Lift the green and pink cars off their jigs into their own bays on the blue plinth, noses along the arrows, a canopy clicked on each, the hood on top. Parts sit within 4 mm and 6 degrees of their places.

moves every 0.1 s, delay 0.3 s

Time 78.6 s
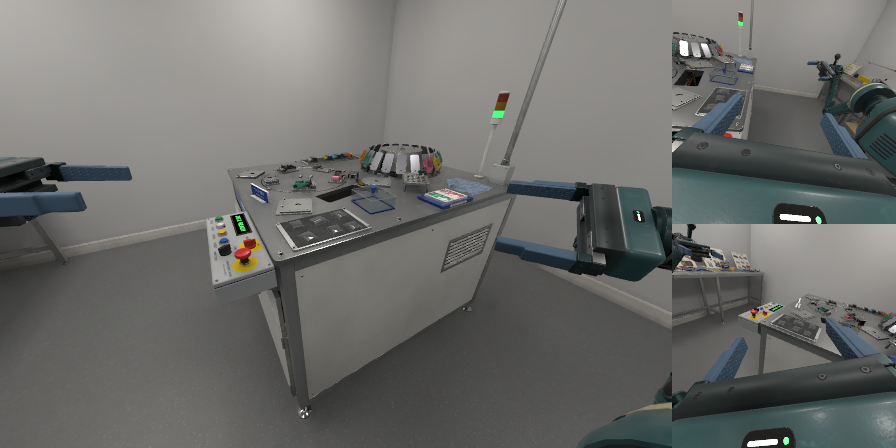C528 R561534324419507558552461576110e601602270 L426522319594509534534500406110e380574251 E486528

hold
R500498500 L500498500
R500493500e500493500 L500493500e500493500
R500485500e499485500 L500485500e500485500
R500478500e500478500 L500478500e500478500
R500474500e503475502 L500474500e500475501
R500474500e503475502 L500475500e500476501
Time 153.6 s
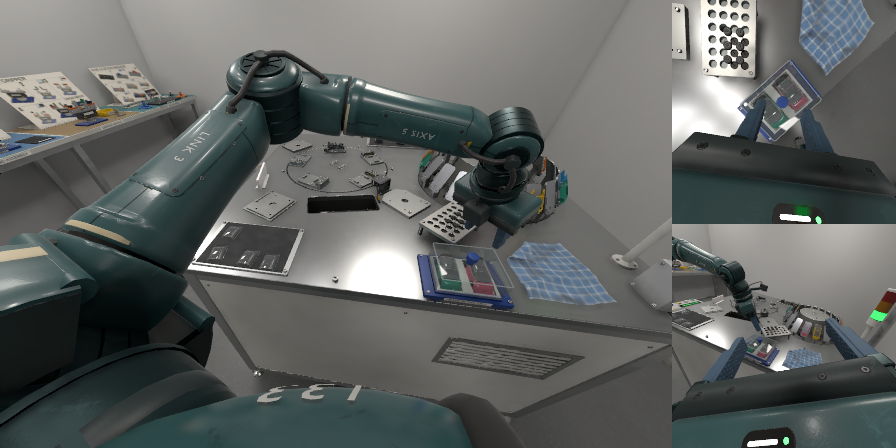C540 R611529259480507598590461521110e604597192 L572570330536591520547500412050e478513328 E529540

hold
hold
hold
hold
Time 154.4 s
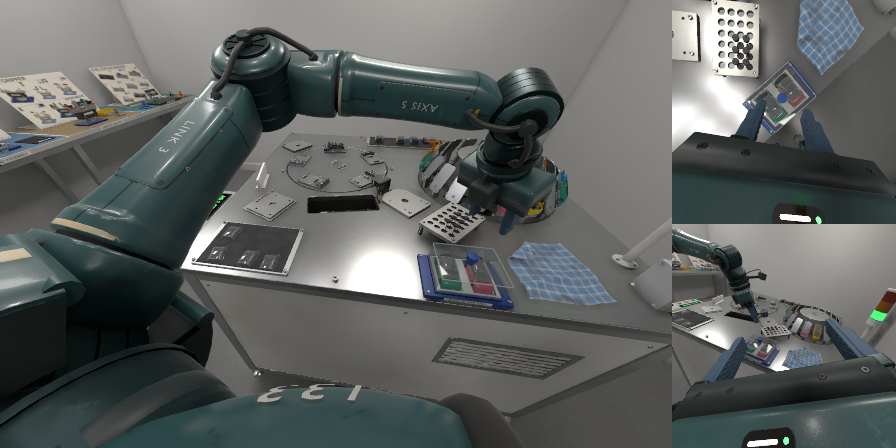C540 R611529259480507598590461521110e604597192 L571565329536591520547501412050e477511328 E529540

hold
hold
hold
hold
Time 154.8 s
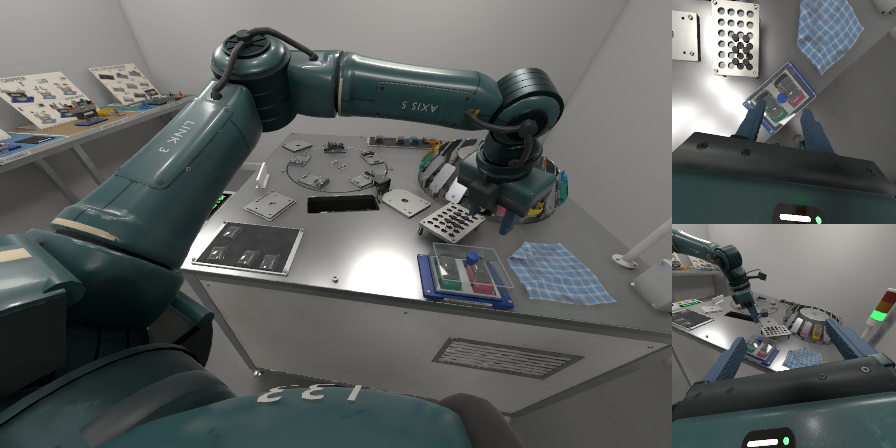C540 R611529259480507598590461521110e604597192 L571565329536591520547501412050e477511328 E529540

done
